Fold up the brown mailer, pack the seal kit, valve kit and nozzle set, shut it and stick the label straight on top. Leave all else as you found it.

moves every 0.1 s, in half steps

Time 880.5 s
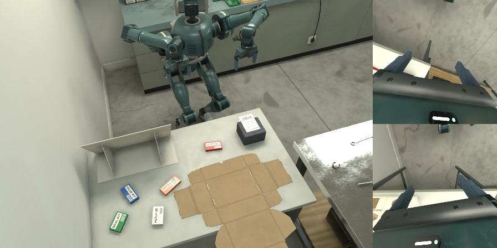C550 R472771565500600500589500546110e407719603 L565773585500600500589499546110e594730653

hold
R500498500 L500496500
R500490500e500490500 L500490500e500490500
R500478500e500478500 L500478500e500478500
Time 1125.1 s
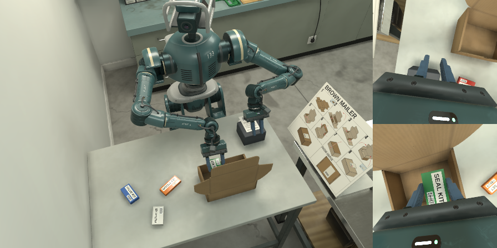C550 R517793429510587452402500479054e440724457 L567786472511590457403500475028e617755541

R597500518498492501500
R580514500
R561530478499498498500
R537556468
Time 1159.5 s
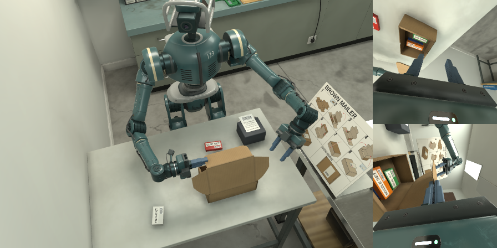C550 R503769425597499524494402520002e419775480 L577769428452583471549498413054e601753513

R502524495446500487500
R503524492444500488500
R504522489444500488500
R504520487447500489500
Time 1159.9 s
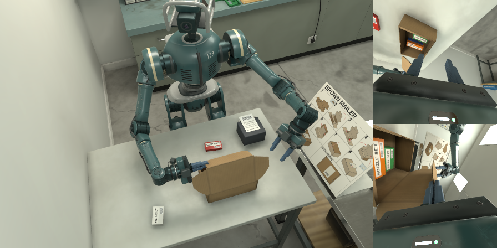C550 R504773424597499525485419557002e423777480 L577769428452583471549498413054e601754513

R505520484447500489500
R505518484444500488500
R504518482444502488500
R505514479446502487500
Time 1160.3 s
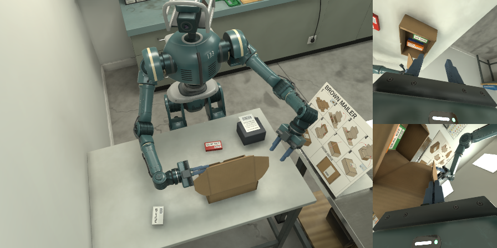C550 R505776421597499525478449583002e428776478 L577769428452583471549498413054e601754513

R505512479453502490500
R503504487484500499500
R501496497519500506500e491492496
R501492502540500513500
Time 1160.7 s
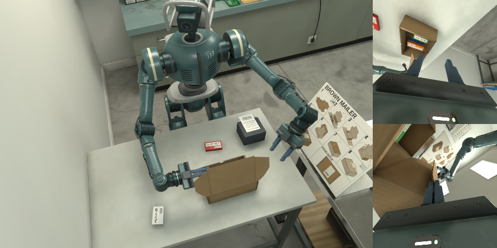C550 R505776419597500524478453585002e430775477 L577769428452583471549498413054e601753513

R499488503550500515500
R499486503555500515500
R500484500556500514500
R501482497556500514500
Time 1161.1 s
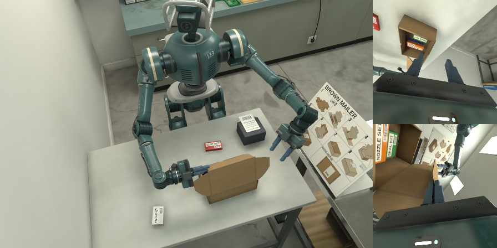C550 R505772419597501524485423562003e427774476 L577769428452583471549498413054e601754513

R501482497556500512500
R502482495556500512500
R502482495551500512528
R502490495533500508500
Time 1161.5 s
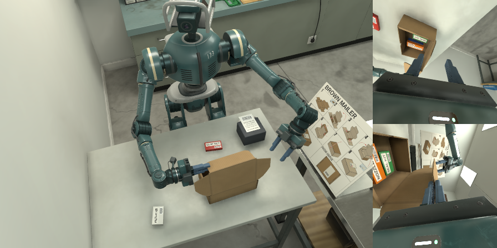C550 R505769418597500525492405530009e426772475 L577769428452583471549498413054e601754513

hold
hold
hold
hold
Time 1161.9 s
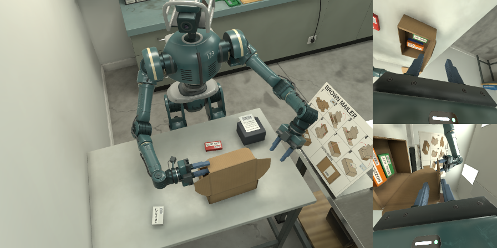C550 R505768418597500525493404528031e426772475 L577769428452583471549498413054e601754513

R495500498503500501500
R467498492
R437498487502500504506
R426496481488500511500e458474492
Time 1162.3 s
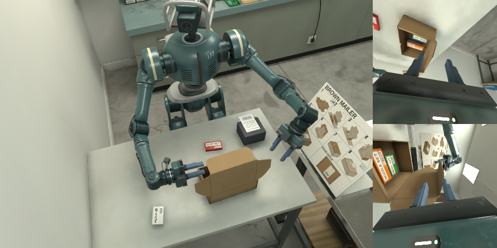C550 R499768416597501525494404527035e423771475 L577769428452583471549498413054e601753513

R431492479469498518509e457462486
R445492481457496522500
R456494484452496524506
R463494485450496525500
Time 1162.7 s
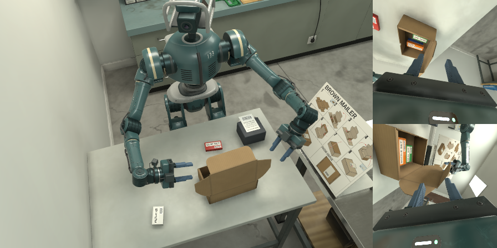C550 R485767412594526522509418556050e415763472 L577769428452583471549498413054e601754513

R468496485450494525504
R473496487450492525500
R478498488451492527500
R485502492453488526500
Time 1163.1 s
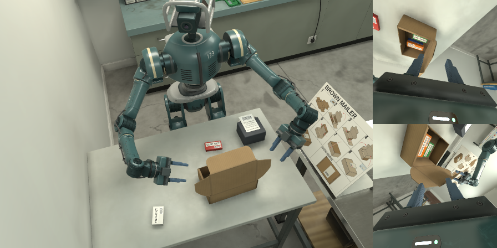C550 R480766410587547514518443580054e410758471 L577769428452583471549498413054e601754513

R492506493455484527500
R499506489456482529500
R502508486459480530500
R504508482462478531500
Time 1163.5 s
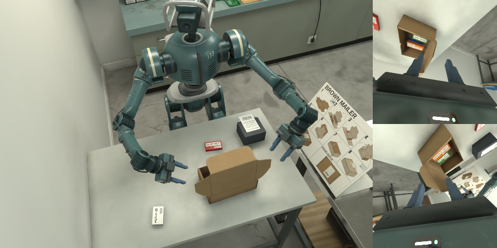C550 R480767408573568506515475596054e410753469 L577769428452583471549498413054e601754513

R506506481464476531500
R506504481471478528500
R504504485480484522500
R503504492488490513500
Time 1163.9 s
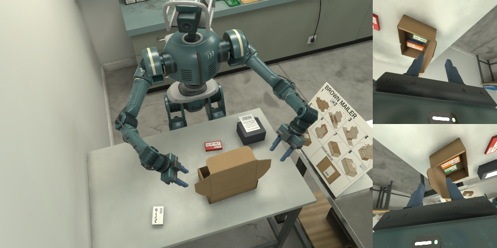C550 R481769404557582500502499600054e414748465 L577769428452583471549498413054e601754513

R501502497
hold
hold
R506506495492498497500 L501506506492496497500
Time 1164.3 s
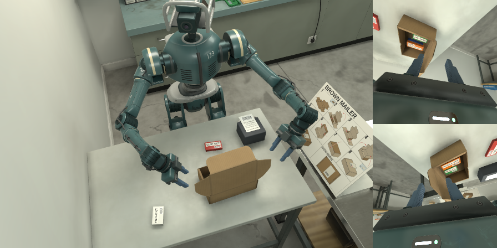C550 R481769403556583499501500600054e415748465 L577769428452583471549498413054e601754513

R512514489482494496500 L498514510484492495500
R524530490482494496500 L491530505482494496500
R535544489487496496500 L480542492485496496500
R542556494492498497500e515522504 L472556480
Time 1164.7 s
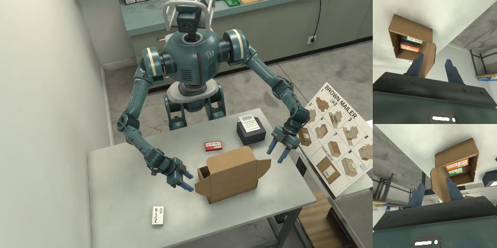C550 R486775401559581492498511599054e416752466 L575775429456580459552486416054e602761520

R543558501 L466558477497498499500
R533550508 L468550485
R524538512 L474538493
R513518509 L486522498
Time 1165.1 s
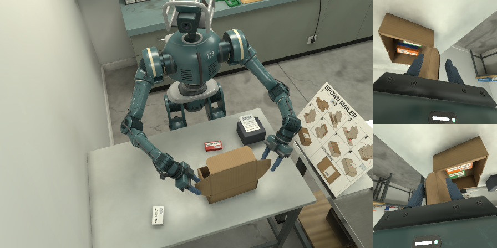C550 R494786403559580491497513599054e419756467 L568786425457580458553485417054e599766519

R504506504
hold
R500500500500498500460 L500500500500500500460
R500500500500498500460 L500500500500500500460
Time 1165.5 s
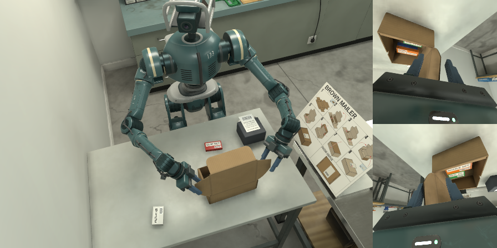C550 R494786403559580492497513599049e419757467 L568786425457580458553485417049e598766519

R500500500500500500460 L500500500500500500460
R500500500500500500460 L500500500500500500460
R500500500500500500465 L500500500500500500464
hold
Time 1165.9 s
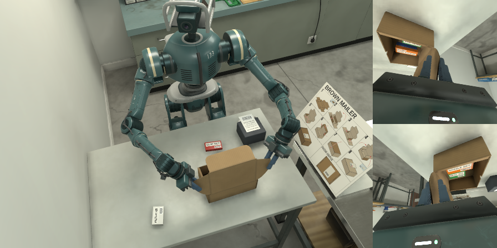C550 R494786403559580492497513599013e419757467 L568786425457580458553485417013e598766519

hold
hold
hold
hold
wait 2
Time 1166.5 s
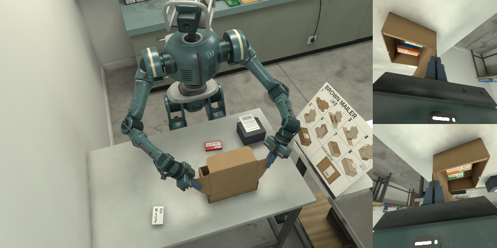C550 R494786403559580491496513599002e419757467 L568787425456580459553486416002e598766519

R497500504501512497500 L499498503498488501500
R498500510503526496500 L496500506497476504500
R498500514503534496500 L495500512497466504500
R501502515502536495500 L493500513497462504500
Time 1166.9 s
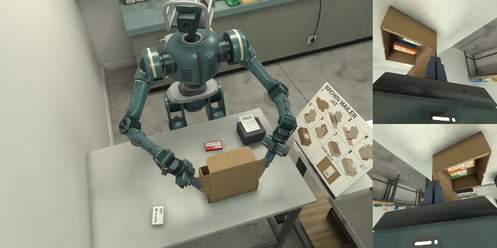C550 R494786404559579483512513598002e415759470 L567787426461579452564486425002e599769523

R501504515502538495500 L492502511497462504500
R504502516503538496500 L489504510498462505500
R505502515504538496500 L489502510498460505500
R505502515504538496500 L488502508498460505500
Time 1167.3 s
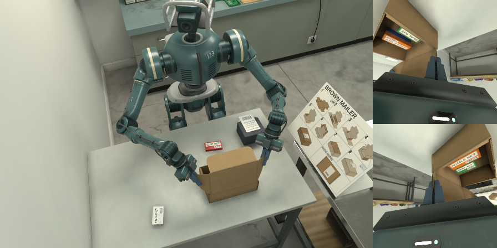C550 R495787408555577468539511592002e411763474 L564787429473576442583488446002e598774528

R505502515502538495500 L488502506497462504500
R507502514502538495500 L486502507497462504500
R509502513503538496500 L485504505498462505500
R511502512503538496500 L486502503498462505500
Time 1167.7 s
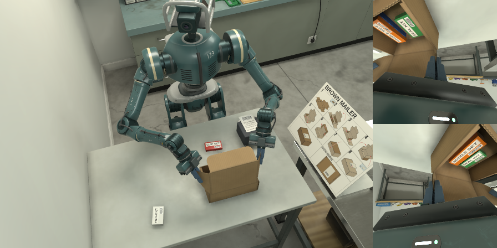C550 R496787411547575454563508577002e411766476 L561787430487575435596492472002e594779529

R511502512502538495500 L486502503497462504500e462526495
R511502512501538493500 L484502504497462504500
R513502512501538493500 L484504504496462504500
R514502511499538494500 L485504501496462504500
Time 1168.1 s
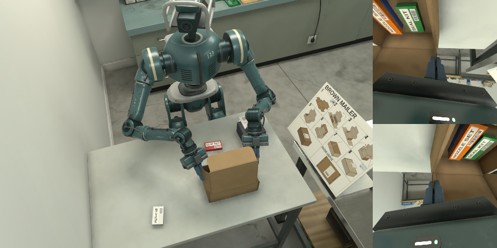C550 R499787413535574442582505557002e416771477 L558788431503573432600495500002e585784528

R514500511499538494500 L484502499495462503500
R514500511499536494500e538514501 L484502499495464503500
R516502510498536492500e540514500 L484504499493464504500
R515502508498536492500 L486506498491464505500
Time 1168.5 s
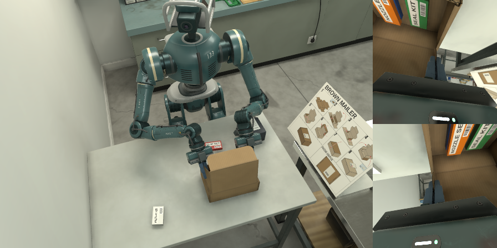C550 R501788415523572434594502535002e425775478 L555788431517571432597499524002e576787525

R513504509493534490500 L484508499487466502500
R513508512487528488500 L486510503482470500500
R507514514478518487500 L490518507473480496500
R501518515470510486500 L494522510466490490500
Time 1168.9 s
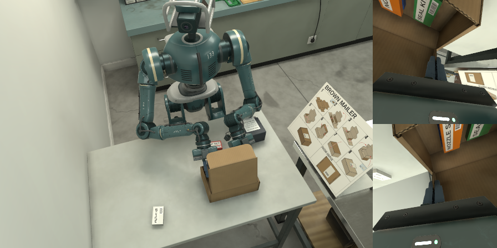C550 R504790417511562423599495511002e430780481 L551790431533562429588507547002e569791527

R498520514469502487500 L496524511466498486500
R498520514470498488500 L497524513468502485500
R497518513476494492500 L500520509475504486500
R498514510482492496500 L501516506482504487500
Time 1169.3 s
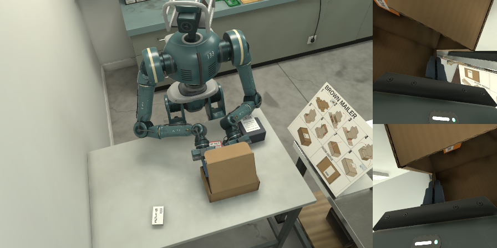C550 R503794419515542410599491512002e425785489 L550794434536541416589512544002e571795539

R499510507491494496500 L501510502491504491500
Le510496502
hold
hold
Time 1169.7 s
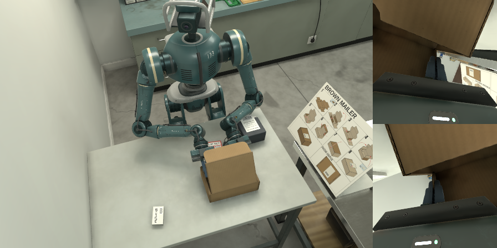C550 R503795420516537409599491514002e423786490 L550795434536536414590512542002e573795541

R502502504502496499518
hold
hold
hold
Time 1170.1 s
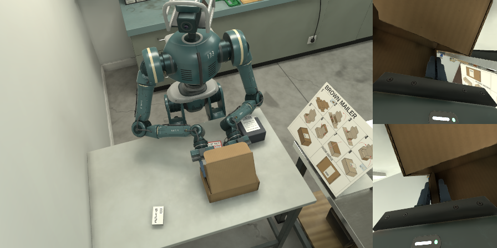C550 R503795420517538409598491515020e422786490 L550795434535537414590511542002e573795541

R499500503
R497490529505498506500e496496497
R493480557507496514509e492496497
R490474565512486519500
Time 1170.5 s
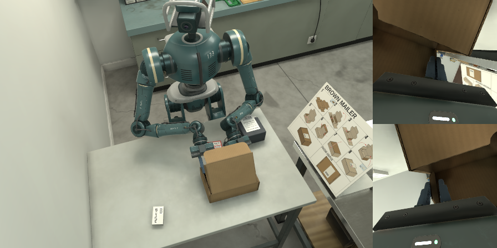C550 R502793426517541410599495516021e421785490 L550795434535537414590511542002e574795541

R486476556517476521513
R480474539519472520500
R471476523516470519503
R454474503515470517500
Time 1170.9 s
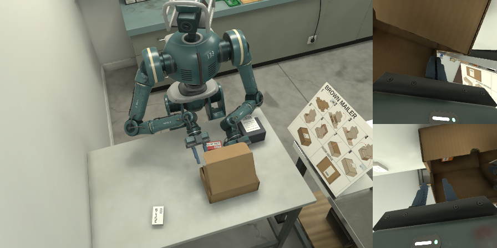C550 R498788436527555421593506535037e413780488 L550795434536537414590511542002e573795540

R438474489517470516504
R444472483518470513500
R463472485516468510507
R487476487516466501500
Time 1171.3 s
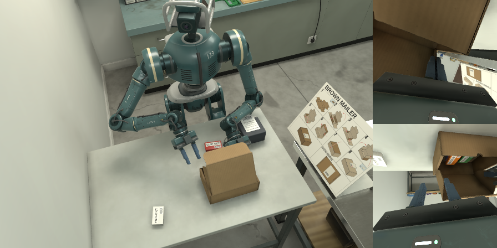C550 R488781433537566435582509557048e397767485 L550795434536537414590510542002e573795540

R504480487516466492506
R512482485514466488500
R514484484514466488507
R515486486514466488500
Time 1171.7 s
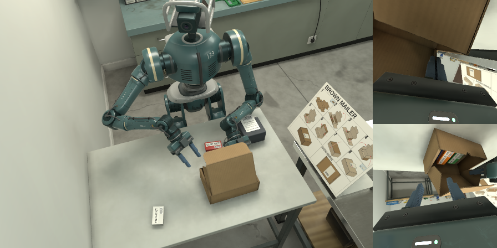C550 R489777430556569455565497576061e393760484 L550795434536537414590510542002e573795540

R514484484513466487507
R514484484515466486500
R515484486515466486507
R516486487514466488500
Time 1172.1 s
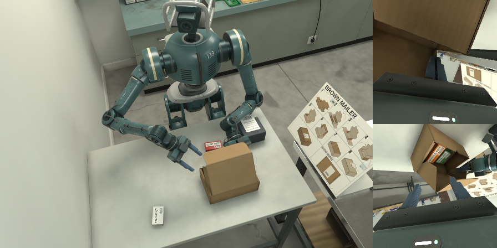C550 R492774427571566478543483589075e394758481 L550795434536537414590510542002e573795540

R515484486513466487506
R515484486513466487500
R513484487513466487507
R513484487514466488500
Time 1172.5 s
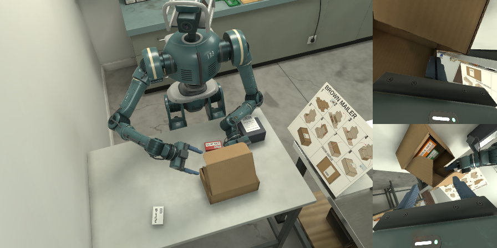C550 R495770424580560504518471594088e403758475 L550795434536537414590510542002e573795540

R512484485514466488507
R512484485513466487500
R512484485513468487504
R521490494512472489500
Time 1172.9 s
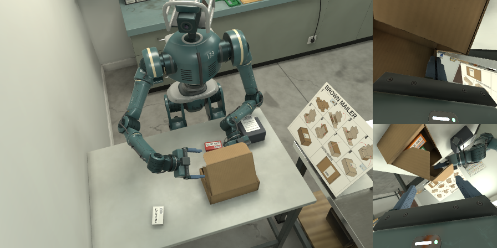C550 R498767421582551527493462592099e417756468 L550795434536537414590510542002e573795540

R536502504510478493497
R553520520505488497500
R565534532
R560538530e515522508
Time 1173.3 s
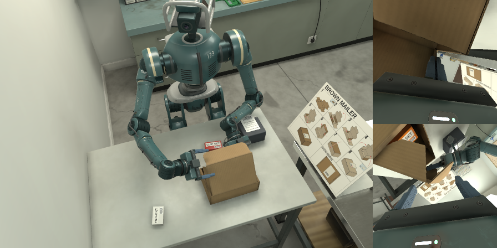C550 R508770424579545541479457588096e428757465 L550795434536536414590510542002e573795540

R545532522
R522518512
R507506505500500500497
R502504504
